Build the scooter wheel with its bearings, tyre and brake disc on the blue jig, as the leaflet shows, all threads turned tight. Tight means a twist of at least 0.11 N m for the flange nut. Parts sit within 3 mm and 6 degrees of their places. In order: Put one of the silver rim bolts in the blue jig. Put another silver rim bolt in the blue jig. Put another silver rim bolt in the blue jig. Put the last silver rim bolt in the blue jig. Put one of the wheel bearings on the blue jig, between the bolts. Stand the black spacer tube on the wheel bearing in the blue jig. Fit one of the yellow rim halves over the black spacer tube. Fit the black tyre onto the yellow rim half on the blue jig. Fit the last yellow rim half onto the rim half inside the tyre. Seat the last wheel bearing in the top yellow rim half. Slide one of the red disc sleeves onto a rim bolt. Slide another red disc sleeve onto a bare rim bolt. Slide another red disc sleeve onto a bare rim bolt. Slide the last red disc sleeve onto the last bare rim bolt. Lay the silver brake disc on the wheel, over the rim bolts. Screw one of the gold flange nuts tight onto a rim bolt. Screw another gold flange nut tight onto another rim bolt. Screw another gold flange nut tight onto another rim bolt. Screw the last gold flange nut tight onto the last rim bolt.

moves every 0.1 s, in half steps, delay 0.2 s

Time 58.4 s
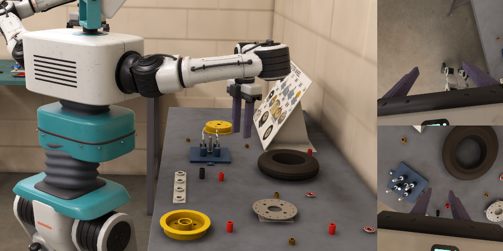C518 R546634633500600501547501412050e549562558 L404591725500600500596500473128e336549705

R576502401498506499500
R573504402498506499500
R573504402498508499500
R574502400498508499500
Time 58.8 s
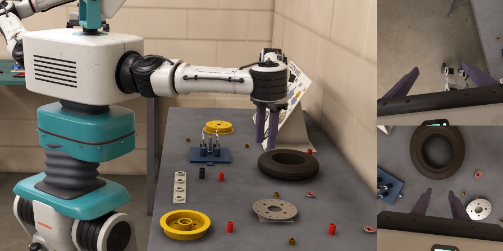C518 R562635611500600501543501410050e543571538 L404591725500600500596500473128e336549705

R576502401498508499500
R576504401498506499500
R574504400498506499500e479524477
R574502400498508499500
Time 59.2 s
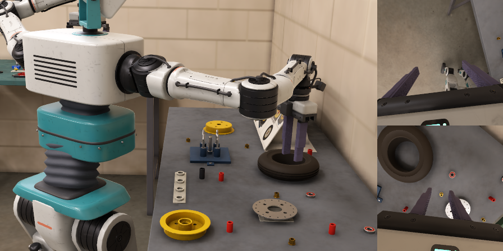C518 R579636589499600501538501407050e536576527 L404591725500600500596500473128e336549705

R575502403498508499500
R576502401497508498500
R576502401497506498500
R576502401499506497500
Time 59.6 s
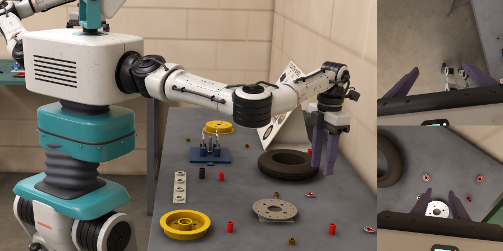C518 R595636567499600501532501405050e534578524 L404591725500600500596500473128e336549705

R577504404499508497500
R571518410497506498500
R563536422497506498500
R544562449
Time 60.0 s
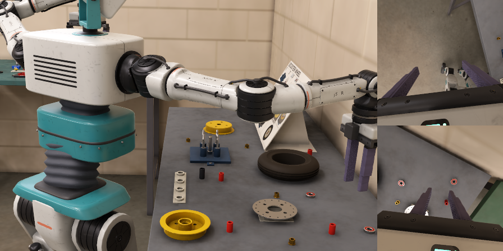C518 R611639545499600501528501404050e538575529 L404591725500600500596500473128e336549705

R524580477
R513580491
R506566499
R504536500
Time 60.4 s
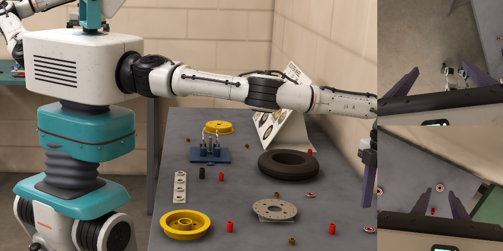C518 R616654538499600500526500403050e543574538 L404591725500600500596500473128e336549705

R503510502
R502500501
hold
R500502500
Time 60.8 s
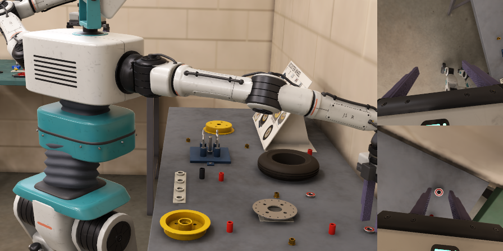C518 R617659538500600500526500403050e544575539 L404591725500600500596500473128e336549705

R496516502
R492528505
R493522503
hold
hold
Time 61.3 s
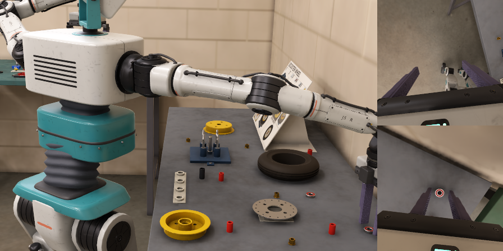C518 R616663539500600500526500403050e543575539 L404591725500600500596500473128e336549705

R500500500500500500460
R500500500500500500460
R500500500500500500460
hold
R500500500500500500471
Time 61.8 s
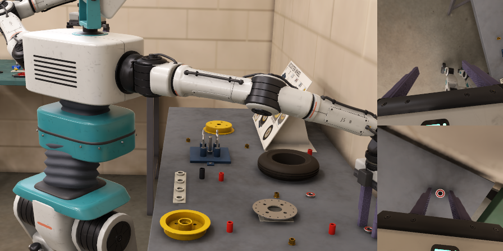C518 R616664539500600500526500403040e543575539 L404591725500600500596500473128e336549705

hold
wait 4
R502464501
R502428501
R497408501
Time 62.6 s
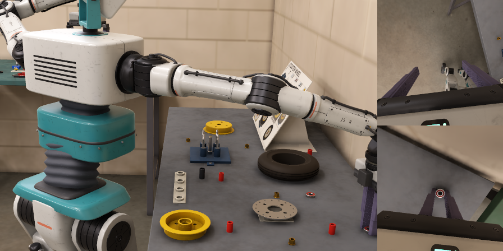C518 R616663539500600500526500403026e543575537 L404591725500600500596500473128e336549705

R495402504
R483408523500502500500
R470420545
R453446567499504502500
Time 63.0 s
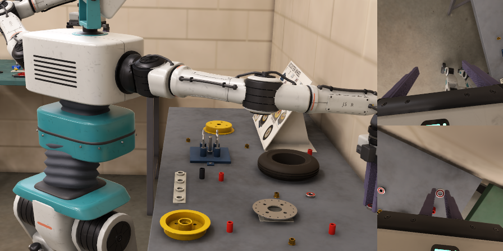C518 R615642540500600500526500403026e539574531 L404591725500600500596500473128e336549705

R439476589501506503500
R431494598501506503500
R429498602501506503500
R428500603
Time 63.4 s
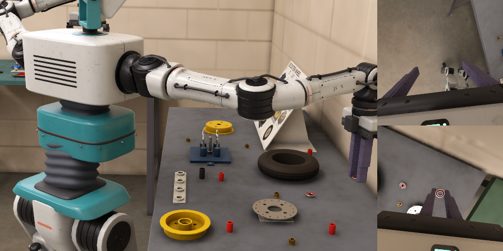C518 R604632556501600499522499402026e535576526 L404591725500600500596500473128e336549705

R426502602502504504500
R426502600503506502500
R426500600503506502500
R426500600501506503500
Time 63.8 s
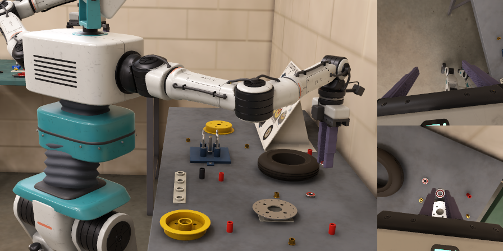C518 R589632578501600499518499402026e536575526 L404591725500600500596500473128e336549705

R424500599501506503500
R422502597501506503500
R421502595
R423500596502504501500e530478557 Le498500499
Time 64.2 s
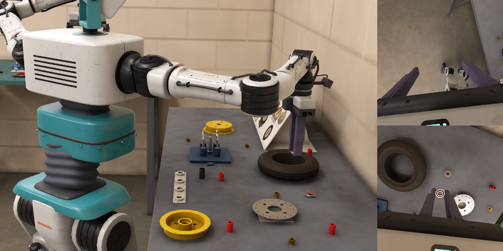C518 R572632600501600499513499401026e541573534 L404591725500600500596500473128e336549705

R423500596502506501500e529472566
R426498595502506501500e529472575
R424502594501506503500e526476583
R424500594502506501500e521474591
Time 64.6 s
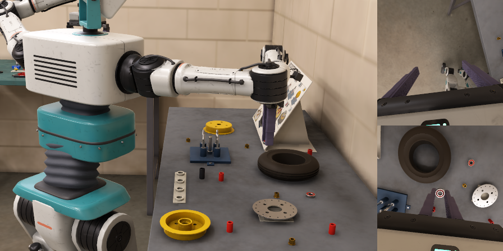C518 R555632621501600499509499400026e548567549 L404591725500600500596500473128e336549705

R424500594502504501500
R426500595502504501500
R426500595502506501500
R427500593502506501500e490480610
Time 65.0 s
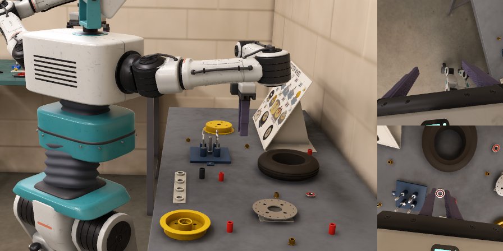C518 R539632642501600499505499400026e551562571 L404591725500600500596500473128e336549705

R429502590502506501500
R440518576
R456536555503502499500
R479550529
